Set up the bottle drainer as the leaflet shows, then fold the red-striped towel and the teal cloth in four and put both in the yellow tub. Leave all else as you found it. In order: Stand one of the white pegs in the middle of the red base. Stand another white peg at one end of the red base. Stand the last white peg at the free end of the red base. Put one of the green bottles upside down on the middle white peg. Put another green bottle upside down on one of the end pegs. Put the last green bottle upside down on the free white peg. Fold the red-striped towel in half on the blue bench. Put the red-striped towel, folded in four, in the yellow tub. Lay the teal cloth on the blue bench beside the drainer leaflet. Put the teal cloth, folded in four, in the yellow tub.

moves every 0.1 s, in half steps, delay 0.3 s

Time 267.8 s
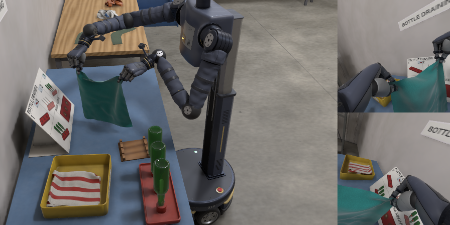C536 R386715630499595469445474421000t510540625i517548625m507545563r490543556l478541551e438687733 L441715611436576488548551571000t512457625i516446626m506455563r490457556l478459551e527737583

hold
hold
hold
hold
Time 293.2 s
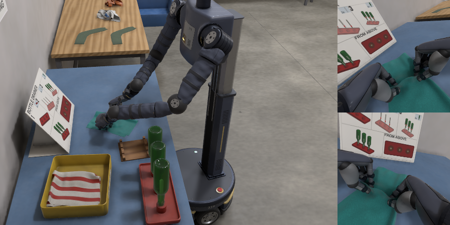C536 R425789636490592462403500524000t517536625i517551626m507544571r490540564l479539557e481738725 L419789617514592537593500464000t517465624i517451625m506456568r490460560l479460554e509725576

Rm500500497l500500498 Lm500499498r500499499l500499499
R500504500m500500497r500501497l500501498 L502502500l500499499
R500486500m500500497l500501498 L502486500m500499499r499498499
R500466500r500501498 L502466498
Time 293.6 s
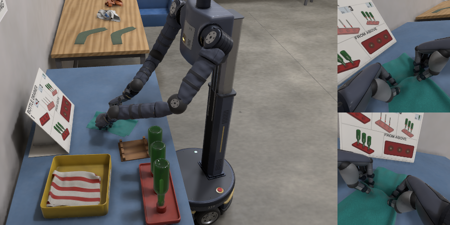C536 R425789636490592462403500524000t517536625i517551626m507544568r490540561l479540554e481738725 L419789617514592536593500464000t517465624i517451625m506456564r490459557l478459552e509725576

R500444500m500501498 L500444498e504484469
R502430500r499501499l500501499 L500430500
R500426500500498500500r499501499e479488507 L500426500
R498428500e476488505 L500428500500500500500
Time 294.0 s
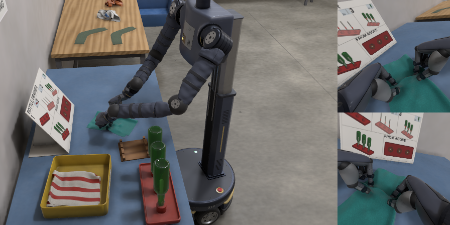C536 R425786636491592462403500524000t517536625i517551626m507544564r490541558l479541552e480737725 L419786617514592536593500464000t517465624i517451625m506455563r490458556l478458551e510724574

R496428497500498502500r500501499e478488499 L498426496500498502500
R495428495500496504500e477488495 L497426494500496502500
R491420491500492504500e471484492 L499420490500494504500
R486412488501490506500e466480488 L496412486501492508500
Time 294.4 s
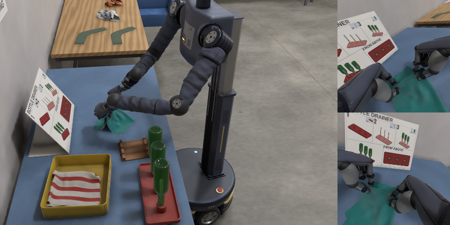C536 R425770636491592462403500523000t517536625i517551626m507545563r490542556l478542551e477735727 L419770617514592536593500464000t517465624i517451625m506455563r490457556l478458551e510720567

R482406484501488510500e460476485 L494406483501488510500
R479404480501484512500e456472483 L492404481501484510500
R477404479499482512500e455468481 L491402477501484512500
R477404477499482512500e455464479 L491404477501484512500
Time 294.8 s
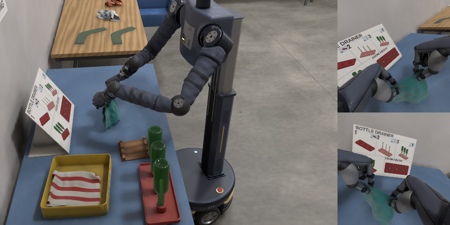C536 R423753634489592462402496518000t517536625i517551626m507545563r490543556l478542551e470732725 L418752615508593537595504469000t517465624i517451625m506455563r490457556l478458551e511716561

R477402477501484512500e455462477 L491404479501484512500
R477402479501484512500e455458475 L491404477501482512500
R477404479499482512500e457456479 L491402477501482512500
R477404479499482512500 L491404477501484512500
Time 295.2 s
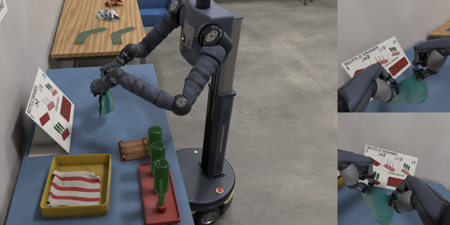C536 R418731630486591460401487505000t518536625i517551626m507545563r490543556l478542551e461725721 L416731610495593537597513480000t517465624i517451625m506455563r490457556l478458551e512711555

R477402479500482514500 L491404477501484512500
R477402479500482514500 L491404479502482514500
R477406479501484512500 L494406481502482514500
R479412480501486512500e467446480 L494412481499484510500
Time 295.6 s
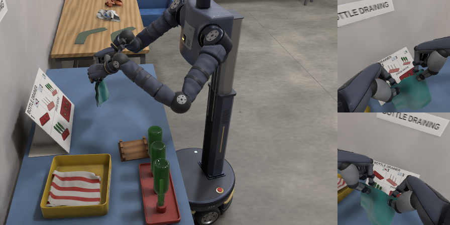C536 R413710624483589459403478492000t518536625i517551626m507545563r490543556l478542551e451715715 L413709604481591537597522494000t517465624i517451625m506455563r490457556l478458551e511705552

R484430486499488510500 L494430485499488508500
R487452492499490506500 L495452491501492506500
R493476495 L497476494500496504500
R498492498 L498492498
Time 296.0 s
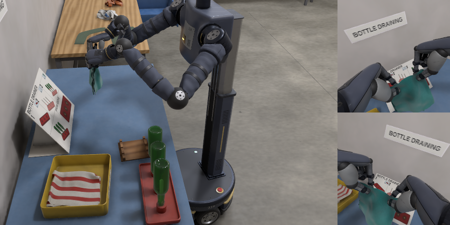C536 R408689620479588457407469480000t518536625i517551626m507545563r490543556l478542551e443704710 L411689600468589534595531507000t517465624i517451625m506455563r490457556l478458551e507699550

L500500500
hold
hold
hold
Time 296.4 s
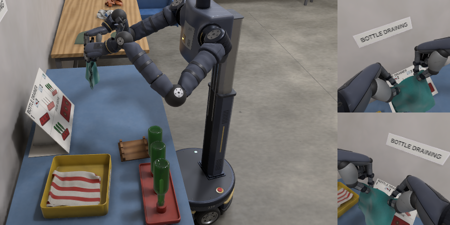C536 R406682618479587456409466476000t518536625i517551626m507545563r490543556l478542551e441700708 L410682598464587533593534510000t517465624i517451625m506455563r490457556l478458551e506696550

Le503494494
Le509474479
Le514452466
Le517440462
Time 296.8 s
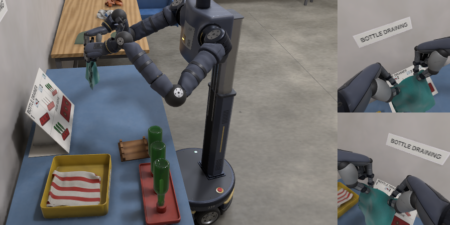C536 R406682618479587456409466476000t518536625i517551626m507545563r490543556l478542551e441700709 L410682598464587533593534510000t517465624i517451625m506455563r490457556l478458551e506696550

Le520438463
Le516438470
Le513438476
Le514442480
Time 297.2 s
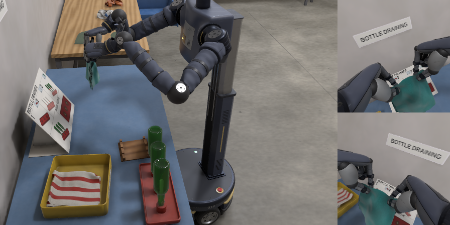C536 R406682618479587456409466476000t518536625i517551626m507545563r490543556l478542551e441700709 L410682598464588533593534510000t517465624i517451625m506455563r490457556l478458551e508687544

Le512440484
R502500500 Le511442489
Le509442491
Le509440495
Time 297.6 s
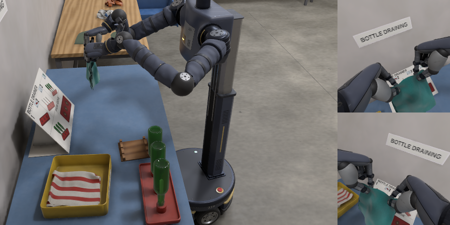C536 R406682618479587456409466476000t518536625i517551626m507545563r490543556l478542551e441700709 L410682598464587533593534510000t517465624i517451625m506455563r490457556l478458551e512674538

Le510440497
Le506444501
Le506460501
hold
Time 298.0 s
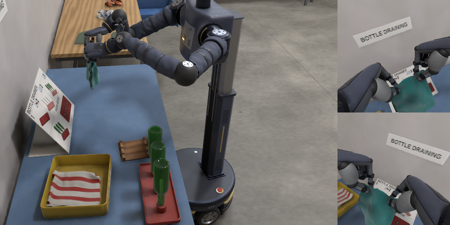C536 R406682618479587456409466476000t518536625i517551626m507545563r490543556l478542551e442700709 L410682598464587533593534510000t517465624i517451625m506455563r490457556l478458551e514661536

hold
hold
hold
B500500505
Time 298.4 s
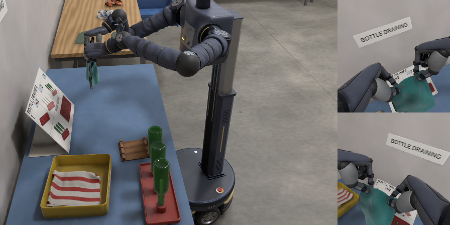C536 R406682618479587456409466476000t518536625i517551626m507545563r490543556l478542551e441700709 L410682598464587533593534510000t517465624i517451625m506455563r490457556l478458551e515652536

B500500514
B500500523
B500500531
R501500496 L503500496 B500500539
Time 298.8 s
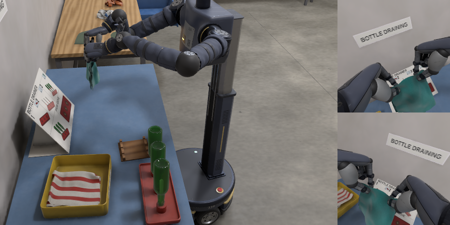C536 R406682618479587456409466476000t518536625i517551626m507545563r490543556l478542551e441700708 L410682598464587533593534511000t517465624i517451625m506455563r490457556l478458551e516652536

B500500547
R502498498 B500500553
L502498500 B500500559
B500500565
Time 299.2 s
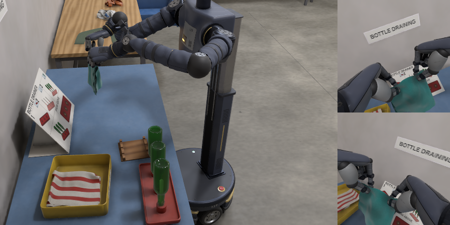C536 R411682605483587454412466468000t518536625i517551626m507545563r490543556l478542551e438700698 L417682585461587529592534519000t517465624i517451625m506455563r490457556l478458551e528652533

R504500500 L502498498 B500500570
B500500574
B500500577
B500500579
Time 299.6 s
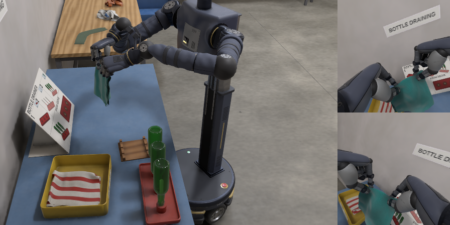C536 R425682581492587452419466452000t518537625i517551626m507545563r490543556l478542551e435700677 L434682562457587522587534535000t517465624i517451625m506455563r490457556l478458551e552652531

L502500502 B500500581
R500498500 B500500581
B500500581
B500500580
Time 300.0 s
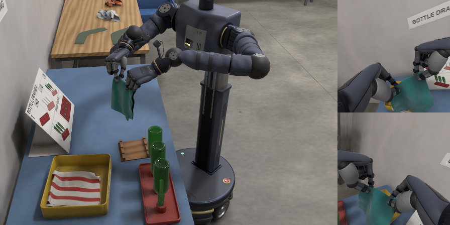C536 R449682553503587451432466435000t518537625i517551626m507545563r490543556l478542551e436700650 L462682538453587511576534555000t518465624i517451625m506455563r490457556l478458551e584652536

B500500578
B500500574
B500500570
B500500565
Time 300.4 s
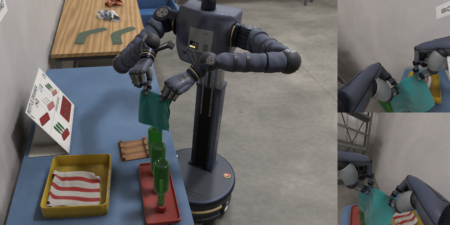C536 R481682532515587454451466420000t518537625i517551626m507545563r490543556l478542551e444700621 L497682520451587499561534572000t518465624i517451625m506455563r490457556l478458551e616652548

R498500502 B500500559
B500500553
L496498500 B500500547
B500500539
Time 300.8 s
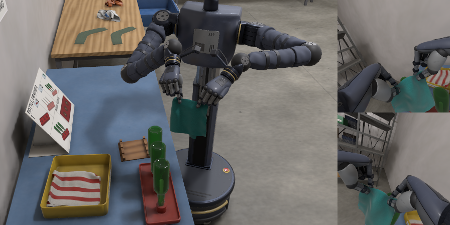C536 R512682520525587458469466411000t518537625i517551626m507545563r490543556l478542551e456700599 L531682512453587489544534583000t518465624i517451625m506455563r490457556l478458551e640652565

R496500500 B500500531
B500500523
L496500500 B500500515
R496500502
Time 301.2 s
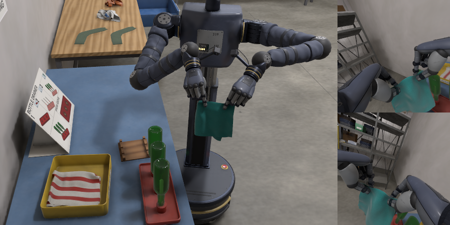C536 R534682516531587462482466408000t518537625i517551626m507545563r490543556l478542551e467700586 L553682511455587482531534589000t518465624i517451625m506455563r490457556l478458551e654652579

L496500500 B504500501
B512500499
B521500499
B529500500
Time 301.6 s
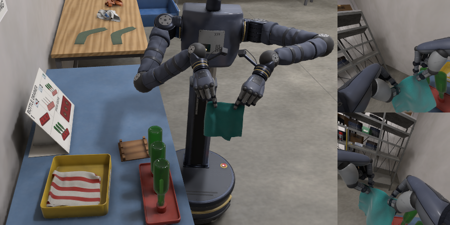C536 R541682515532587464487466407000t518537625i517551626m507545563r490543556l478542551e471700582 L561682511456587480526534590000t518465624i517451625m506455563r490457556l478458551e658652584

R501504490 B537500500
B545500500
B551500500
B556500500
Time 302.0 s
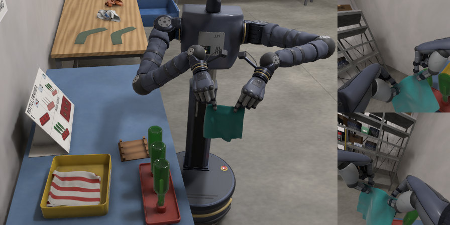C536 R540682508533587463487466407000t518537625i517551626m507545563r490543556l478542551e470700574 L560682503456587479526535590000t518465624i517451625m506455563r490457556l478458551e658652576

B560500500
B563500500
B564500501
B564500501
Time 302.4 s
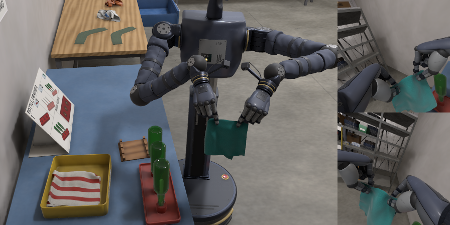C536 R539682485533587463487466407000t518537625i517551626m507545563r490543556l478542551e469700552 L559682481456587479526535590000t518465624i517451625m506455563r490457556l478458551e657652554

B563500501
B561500500
B557500500
B552500500
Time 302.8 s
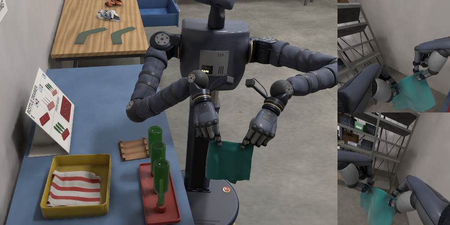C536 R538682456533587464487466407000t518537625i517551626m507545563r490543556l478542551e468700524 L558682452456587480526534590000t518465624i517451625m506455563r490457556l478458551e655652526

B546500500
B539500500
B531500500
B522500500
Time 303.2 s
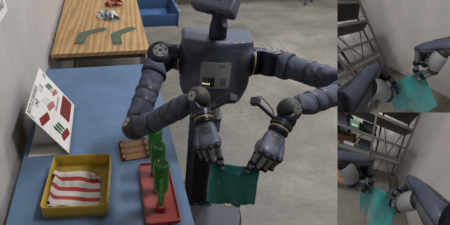C536 R537683431533587464487466407000t518537625i517551626m507545563r490543556l478542551e467700498 L557682427456587480526534590000t518465624i517451625m506455563r490457556l478458551e654652500

Lt501474489 B513500500
hold
B501500496
B500500488
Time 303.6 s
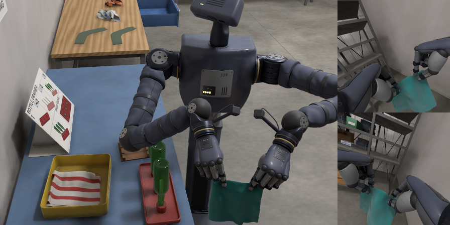C536 R536683416533587464487466407000t518537625i517551626m507545563r490543556l478542551e466700484 L556683412456588480526534590000t518465624i517451625m506455563r490457556l478458551e654652486

B499500479
R496502497 L496502497 B499500471
B500500464
R496500500 B500500457
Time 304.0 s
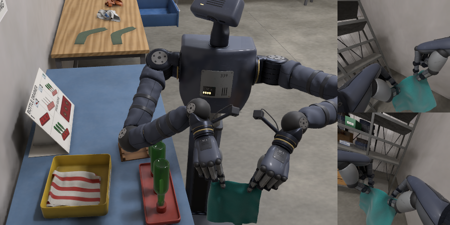C536 R534682416532587463486466407000t518537625i517551626m507545563r490543556l478542551e465700484 L554682412456587480528535590000t518465624i517451625m506455563r490457556l478458551e652652483

B500500450
R498498502 L498498502 B500500444
B500500438
R496500500 B500500433
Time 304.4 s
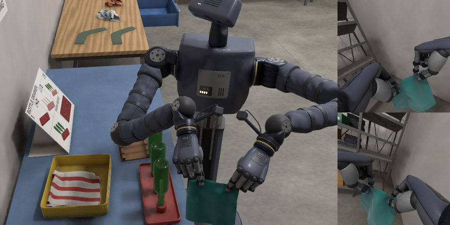C536 R518682418528587460476466409000t518537625i517551626m507545563r490543556l478542551e456700493 L537682411454587485537534586000t518465624i517451625m506455563r490457556l478458551e642652473

B500500429
L498500502 B500500426
B500500423
B500500420
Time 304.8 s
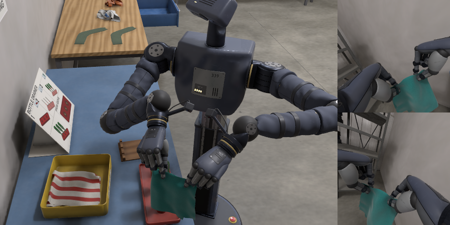C536 R490682426520587455459466415000t518537625i517551626m507545563r490543556l478542551e444700512 L508682416452587494553534578000t518465624i517451625m506455563r490457556l478458551e623652456

B500500418
B500500418
B500500419
L500498502 B500500419
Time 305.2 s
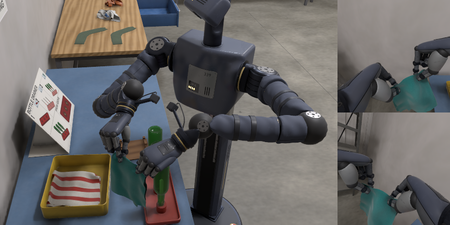C536 R458682443509587452441466427000t518537625i517551626m507545563r490543556l478542551e433700537 L473682429452587505569534563000t518465624i517451625m506455563r490457556l478458551e594652441

B500500421
B500500424
B500500428
B500500431
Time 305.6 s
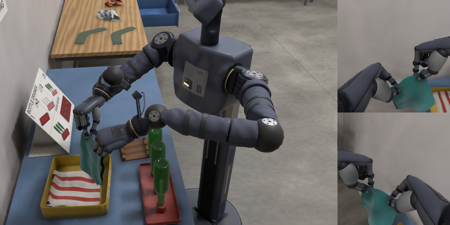C536 R429682469497587451424466444000t518537625i517551626m507545563r490543556l478542551e429700566 L440682452455587517583534544000t518465624i517451625m506455563r490457556l478458551e561652433

B500500436
B500500442
B500500449
L502500498 B500500455
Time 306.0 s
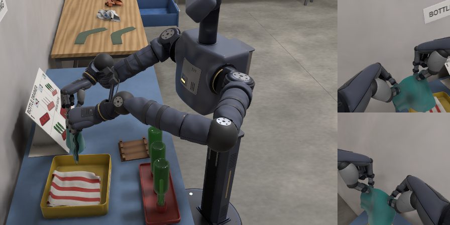C536 R410682498486587453414466463000t518537625i517551626m507545563r490543556l478542551e432700593 L417682479460587527591534524000t518465624i517451625m506455563r490457556l478458551e530652433

B500500462
R502500498 B500500469
L502500498 B500500477
R502500498 B500500484
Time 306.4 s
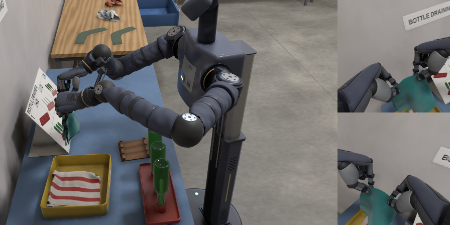C536 R401682521479587456409466477000t518537625i517551626m507545563r490543556l478542551e437700611 L404682501465587533593534509000t517465624i517451625m506455563r490457556l478458551e508652438

R503498496 L503498496
hold
hold
R500500500
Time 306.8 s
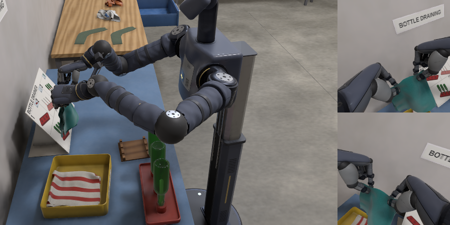C536 R397682532475587458407466484000t518537625i517551626m507545563r490543556l478542551e441700619 L400682512467587536594534502000t517465624i517451625m506455563r490457556l478458551e499652441

hold
hold
hold
hold
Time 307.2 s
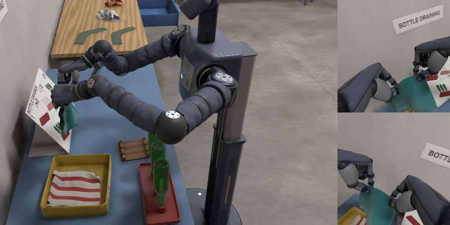C536 R398682532475587458407466484000t518537625i517551626m507545563r490543556l478542551e441700619 L400682511467587536594534502000t517465624i517451625m506455563r490457556l478458551e499652441

hold
R515514494500500498500 L515514494500500498500
R531530490501500496500 L531530490500500496500
R550546482501500492500 L550546482501500492500
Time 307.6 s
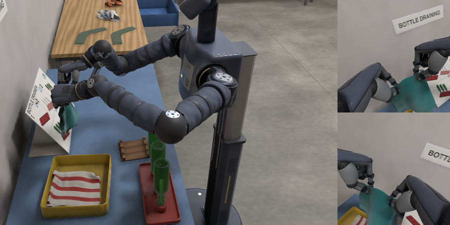C536 R398682532475587458407466484000t518537625i517551626m507545563r490543556l478542551e441700619 L400682512467587536594534502000t517465624i517451625m506455563r490457556l478458551e499652441

R566558476501502490500 L564560476501502490500
R573568473501502490500 L571568473501502490500
R575570473501500490500e525536487 L573570473502502488500
R573570473502500488500e512518497 L573570473502502488500
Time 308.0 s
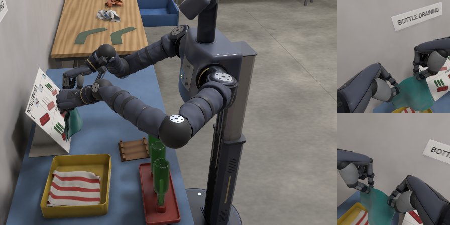C536 R404688530478588458406469484000t518537625i517551626m507545563r490543556l478542551e443704617 L406688509470588536595531502000t517465624i517451625m506455563r490457556l478458551e504655438

R573570475502500488500e513518492 L571572475501502488500
R572572477502502488500e525532487 L569574475501502488500
R570574477500502486500 L568574478500502486500
R562572482500500486500 L560572482500500486500
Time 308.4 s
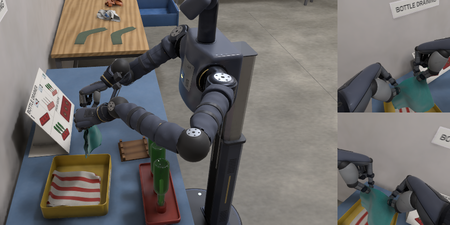C536 R421704524485590459404477485000t518536625i517551626m507545563r490543556l478542551e448711615 L422704503478590537597523501000t517465624i517451625m506455563r490457556l478458551e517661431

R553570487502498486500 L551570490500500486500
R542570495502500486500 L544570495502500484500e516512498
R536570500502500486500 L536570498502500484500e506508499
R534570502502500484500 L532570500500500484500
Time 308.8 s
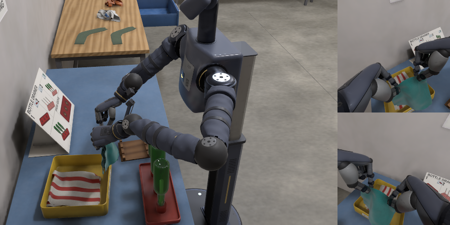C536 R436720519494591460402487486000t518536625i517551626m507545563r490543556l478542551e454720613 L438720499487592538599514501000t517465624i517451625m506455563r490457556l478458551e528666428

R531572502500500484500e527524519 L531572502500502484500
R518574502500500486500 L518572502500502486500
R500570502501500490500 L502570502501500490500
R474556499 L474556499
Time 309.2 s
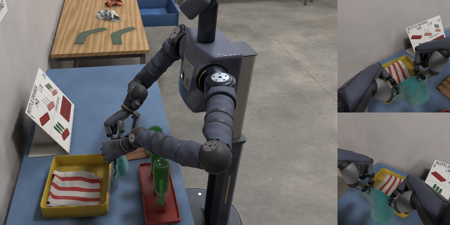C536 R445735519504592462401498485000t518536625i517551626m507545563r490543556l478542551e462727614 L447736498498592539600502501000t517465624i517451625m506455563r490457556l478458551e530669428

R449542498500500502500 L449542496500500504500
R437530496499500508500 L437530496499500508500e454516516
R435526496499500510500 L435526496499500508500e452514518
R435524496499500510500 L435524496499500510500e456518520
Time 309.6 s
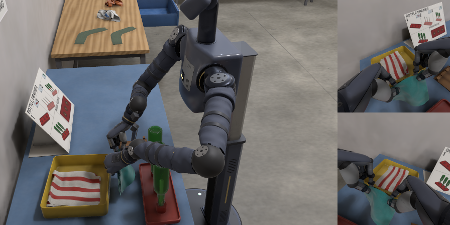C536 R446750519511592462401506485000t518536625i517551625m507545563r490543556l478542551e466730618 L447750498505592540600494500000t517465624i517451625m506455563r490457556l478458551e525674430

R435524498499500510500 L437526496499498510500e458522521
R437526498497500508500 L437526496499498510500
R437530496499500508500e488492498 L437530496499500508500
R437532496499500510500e487490492 L437532496499500508500
